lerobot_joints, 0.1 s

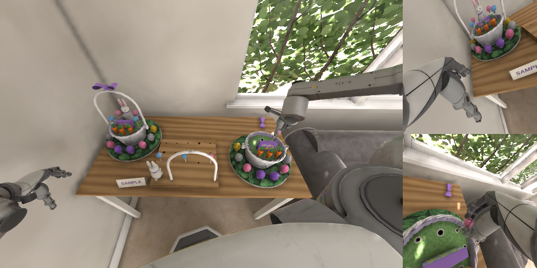R joints 82 98 -108 114 -127 64 -71, 464 -539 201, -2 2 -100, 50 -87 -3, 25, tips 15 29 134, 26 69 136, 7 71 136, -11 45 66. L joints -11 58 0 134 38 -72 35, 465 441 185, 0 0 -100, -100 0 0, 104, tips 9 10 133, 25 -112 135, 6 -113 135, -11 -113 131. Torso joints 785. Base. Head -17 49. Camera 128 -23 721, 63 -19 -75, -29 -96 0
{"right_j1.pos": 82.2, "right_j2.pos": 97.7, "right_j3.pos": -108.5, "right_j4.pos": 114.2, "right_j5.pos": -126.7, "right_j6.pos": 64.0, "right_j7.pos": -70.8, "right_grip.pos": 24, "right_thumb_x.pos": 15.0, "right_thumb_y.pos": 28.9, "right_thumb_z.pos": 134.3, "right_index_x.pos": 25.9, "right_index_y.pos": 69.2, "right_index_z.pos": 135.7, "right_middle_x.pos": 6.7, "right_middle_y.pos": 70.8, "right_middle_z.pos": 136.0, "right_ring_x.pos": -10.5, "right_ring_y.pos": 44.6, "right_ring_z.pos": 66.4, "left_j1.pos": -11.5, "left_j2.pos": 57.9, "left_j3.pos": -0.2, "left_j4.pos": 134.2, "left_j5.pos": 37.7, "left_j6.pos": -71.9, "left_j7.pos": 35.2, "left_grip.pos": 100, "left_thumb_x.pos": 8.8, "left_thumb_y.pos": 9.9, "left_thumb_z.pos": 133.1, "left_index_x.pos": 24.9, "left_index_y.pos": -112.5, "left_index_z.pos": 134.8, "left_middle_x.pos": 6.5, "left_middle_y.pos": -112.6, "left_middle_z.pos": 135.3, "left_ring_x.pos": -11.4, "left_ring_y.pos": -113.2, "left_ring_z.pos": 131.3, "t1.pos": 784.9, "forward.pos": 0.0, "left.pos": 0.0, "turn_left.pos": 0.0, "pan.pos": -17.1, "tilt.pos": 48.8}

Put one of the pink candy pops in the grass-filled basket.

{"right_j1.pos": 83.1, "right_j2.pos": 98.6, "right_j3.pos": -108.0, "right_j4.pos": 114.7, "right_j5.pos": -125.8, "right_j6.pos": 64.7, "right_j7.pos": -72.0, "right_grip.pos": 27, "right_thumb_x.pos": 14.9, "right_thumb_y.pos": 27.7, "right_thumb_z.pos": 134.3, "right_index_x.pos": 25.9, "right_index_y.pos": 71.2, "right_index_z.pos": 135.7, "right_middle_x.pos": 6.6, "right_middle_y.pos": 72.0, "right_middle_z.pos": 136.1, "right_ring_x.pos": -10.5, "right_ring_y.pos": 44.6, "right_ring_z.pos": 66.3, "left_j1.pos": -11.5, "left_j2.pos": 57.9, "left_j3.pos": -0.2, "left_j4.pos": 134.2, "left_j5.pos": 37.7, "left_j6.pos": -71.9, "left_j7.pos": 35.2, "left_grip.pos": 100, "left_thumb_x.pos": 8.8, "left_thumb_y.pos": 9.9, "left_thumb_z.pos": 133.1, "left_index_x.pos": 24.9, "left_index_y.pos": -112.5, "left_index_z.pos": 134.8, "left_middle_x.pos": 6.5, "left_middle_y.pos": -112.5, "left_middle_z.pos": 135.3, "left_ring_x.pos": -11.4, "left_ring_y.pos": -113.2, "left_ring_z.pos": 131.3, "t1.pos": 784.9, "forward.pos": 0.0, "left.pos": 0.1, "turn_left.pos": 0.0, "pan.pos": -16.9, "tilt.pos": 48.8}
